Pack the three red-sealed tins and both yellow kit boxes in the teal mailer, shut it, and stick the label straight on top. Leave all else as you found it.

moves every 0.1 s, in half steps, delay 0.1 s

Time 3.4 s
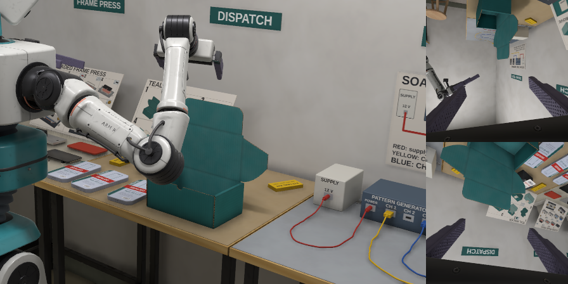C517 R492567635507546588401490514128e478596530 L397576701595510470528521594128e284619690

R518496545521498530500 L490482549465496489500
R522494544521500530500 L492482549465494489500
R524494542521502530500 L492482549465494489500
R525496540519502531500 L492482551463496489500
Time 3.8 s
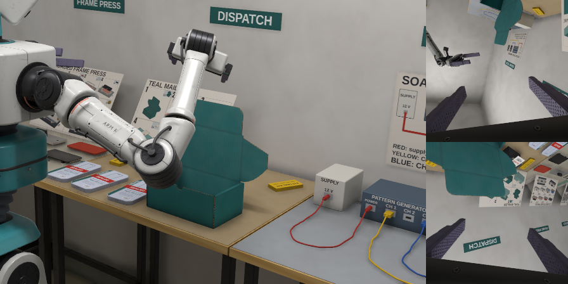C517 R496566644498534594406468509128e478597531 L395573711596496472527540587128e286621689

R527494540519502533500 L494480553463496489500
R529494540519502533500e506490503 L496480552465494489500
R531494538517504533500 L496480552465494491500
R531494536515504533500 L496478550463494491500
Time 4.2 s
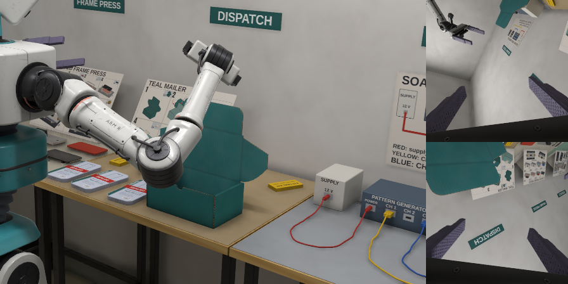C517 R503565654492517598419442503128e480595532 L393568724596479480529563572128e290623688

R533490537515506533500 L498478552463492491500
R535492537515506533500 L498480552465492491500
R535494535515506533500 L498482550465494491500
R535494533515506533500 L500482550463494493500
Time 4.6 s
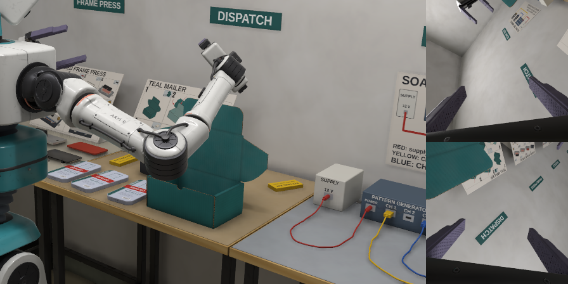C517 R509564661492505600434425499128e482593534 L393564734595470490530577556128e291624689

R535494533513508533500 L500480550463492493500
R535494531511508533500 L500480548463492493500
R535494531511508533500 L500482546463492493500
R535494531511508535500 L502484546463492493500
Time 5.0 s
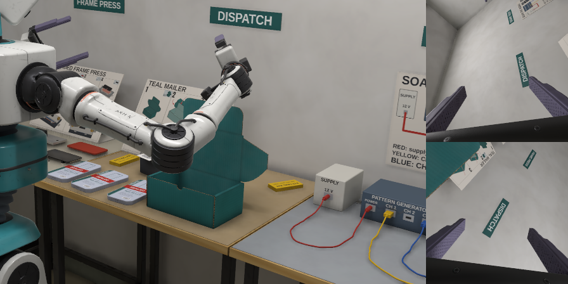C517 R517562669497494600456411493128e485590538 L393560745593464504533588534128e291622690

R533496531511508535500 L502484544465490493500
R533496529509508533500 L501486542465490495500
R532496527509510533500 L503486538463490495500
R530496526509510535500 L503486536463490495500
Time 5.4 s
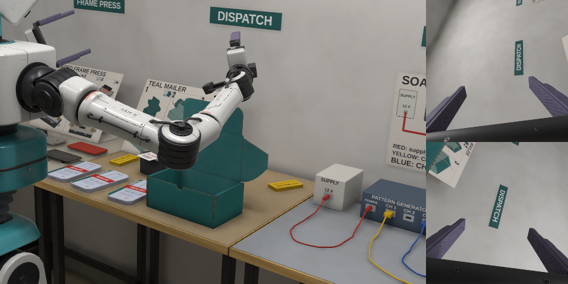C517 R525561676507486599483402487128e488590545 L394556756590463522536593507128e286615694

R528498526507510536500 L505490534463490495500
R528498526505510534500 L507490532465490495500
R522498522505510532500 L504492526468490497500
R518500519504508528500 L504494520472492496500
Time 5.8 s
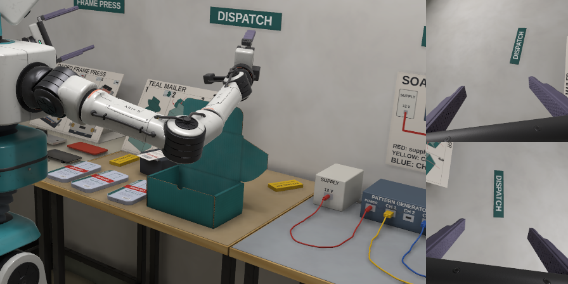C517 R532561682518484597509402482128e491587549 L395553763586468538540590485128e277599698

R515500517504508526500 L499496518472492496500
R516502519502508528500 L501500518472490496500
R511500517502508528500 L497502518472488498500e489426507
R511502515502510530500 L501506514468490499500
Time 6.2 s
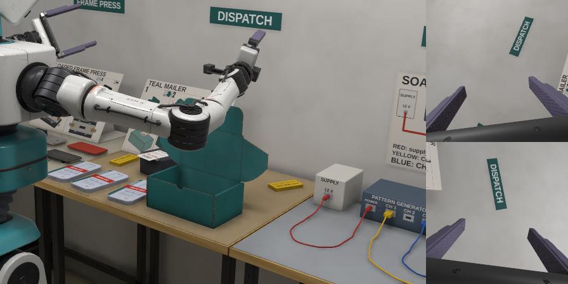C517 R534560686526485595526406478128e492581551 L395552766583473549545585471128e273583701

R509506517503512532500e507466513 L505506512466488499500
R507508517501512534500 L505506508466488499500
R501512518499510534500 L506508503466488499500
R497508514499512534500 L506512498464486499500
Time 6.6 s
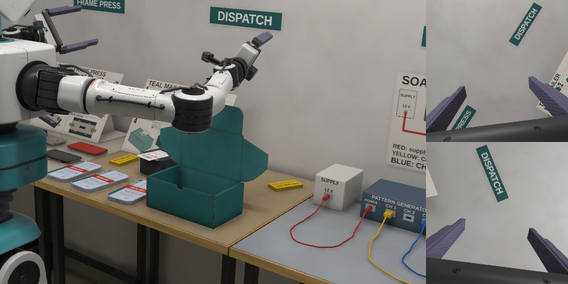C517 R537561690537491593546415473128e494573555 L396553769577486562550574455128e273572702

R493510515499512536500 L503512494464486499500
R485510515499512534500 L505514488464486499500
R479510512497512534500 L505516486464484499500
R471512510495512535500 L504520480466484499500
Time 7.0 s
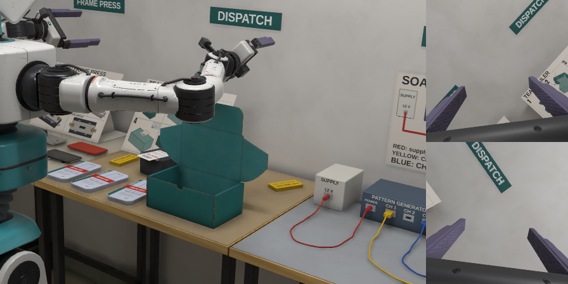C517 R535563693546502589564430468128e495569559 L397555768570503571556560442128e277565704

R466514507495512535500 L502520476466484499500
R458516505495512535500 L502522470466486499500
R452516504495512535500 L501526466466484499500
R442516501493512535500 L501528462466482501500e531474509
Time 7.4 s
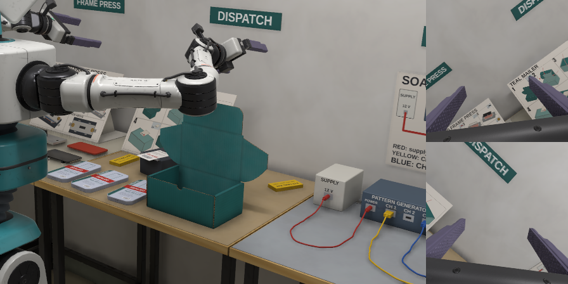C517 R528566694551518584578448464128e495566564 L397560762562522576564543436128e282561706

R434518497491512535500e500476530 L501530458466484501500e533472507
R425520496491510533500e499472532 L500530452466484501500
R415520495491512533500e497472540 L500532448466484499500
R407524492489512533500 L499538442466482499500
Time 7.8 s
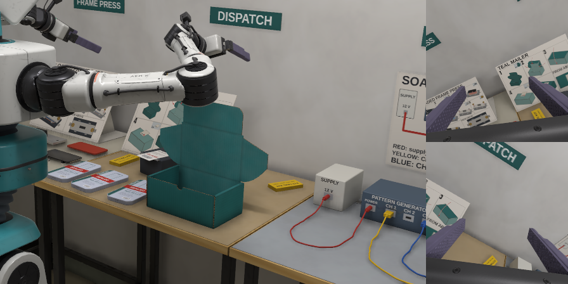C517 R511571694551539577586470458128e495561573 L397568751551544574573524436128e291555709

R401524488487510533500 L499540438466482501500
R395524487487510531500 L499540434466482501500
R392524485488508527500 L498540432466484501500
R393522487488508525500 L497534444472486500500e524490504
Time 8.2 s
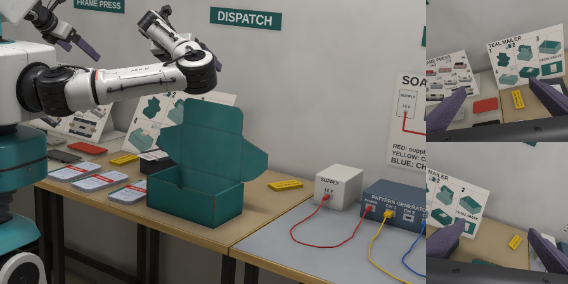C517 R488576691546557568587487453128e494556584 L397576737541562567582507443128e299552710

R396522484488508525500 L499526458480490500500e518490501
R413518487490506521500 L500514476488494501500
R437516491493504517500
R466508497497502510500e493490517 L500500500
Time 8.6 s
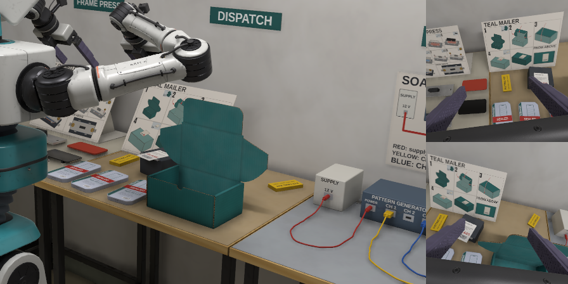C517 R467580688539569561586498448128e491552594 L396581729537571561586500448128e302551710

R488504499e496490504
R498500500
hold
hold
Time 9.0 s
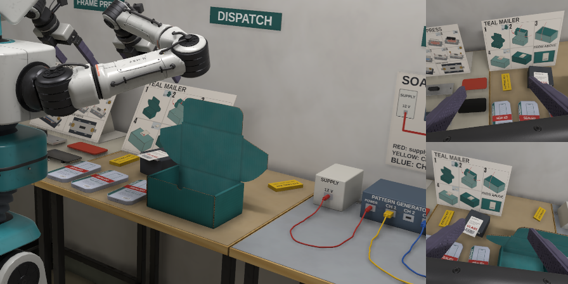C517 R464581688537570560585500448128e490551595 L396581729537571560585500448128e302550710

hold
L500500500 B500500499
B498500494
B495500485
B492500476
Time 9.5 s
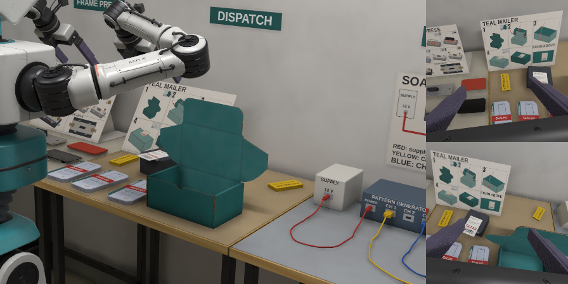C517 R465581686538571560585500447128e490551594 L398581729537571560585500447128e302550711

L502498498 B489500468
R502500498 B486501461
B483501453
L500500498 B481501446
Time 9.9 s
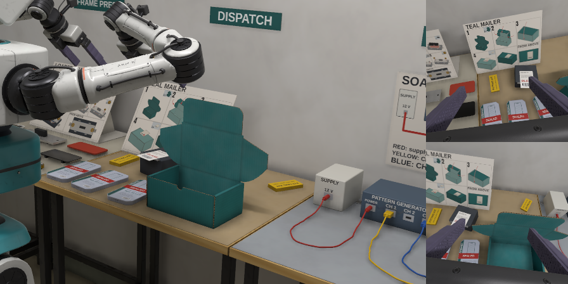C517 R473581667545571555577500436128e485551571 L411581718545571555577500437128e315550712

R500498498 B480501440
R500500498 L502500498 B478501435
B476501430
L500498498500502498500 B475502427
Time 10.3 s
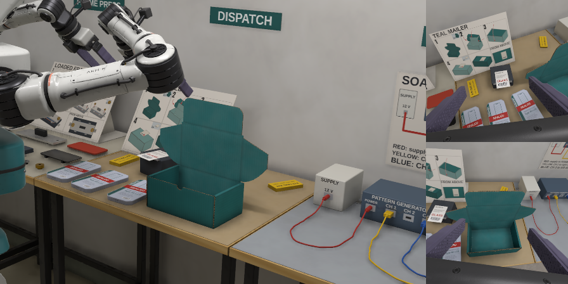C517 R478581640554571546565500424128e476551547 L427581700553571546565500424128e328550711

R500498498 B474502424
L498500502500500500500 B473502421
B473502420
R500500498500502500500 L500500498 B473502420
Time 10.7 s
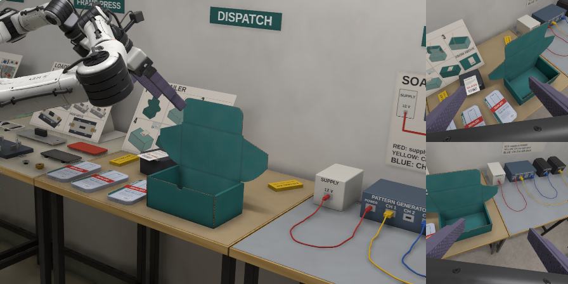C517 R478581601563570532545500411128e455551512 L442581672563571532545500411128e349551707

B473502420
B473502422
B474502425
B475502428
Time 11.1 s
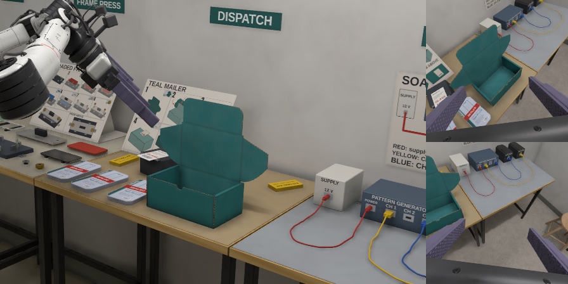C517 R467581558570570514519500402128e416551476 L452581636569571514519500402128e374551694

R500500502 L500500502 B477501432
B479501438
B481501444
R500500502 L500500502 B483501450
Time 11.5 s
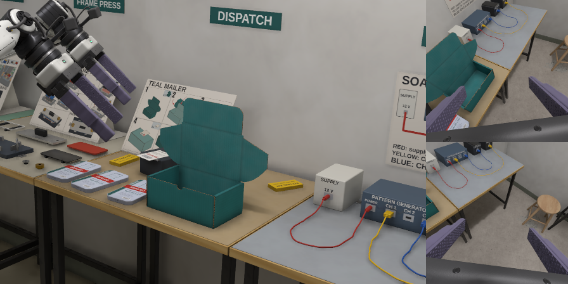C517 R454581533571570501501500400128e393551463 L452581613571571501502500400128e384551684

B485501457
B488500465
R502500502 L500500502 B491500473
B494500481
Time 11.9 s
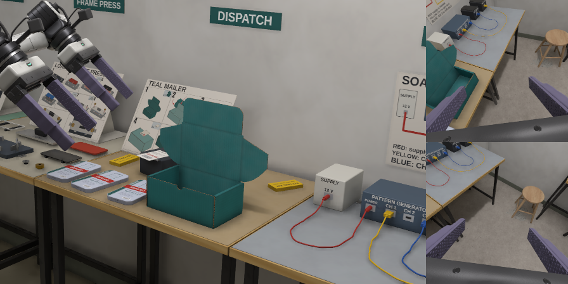C517 R441581516571570492488500401128e368551454 L450581595570571492488500401128e393551674

B497500490
R502500502 L500502504
hold
R500502502
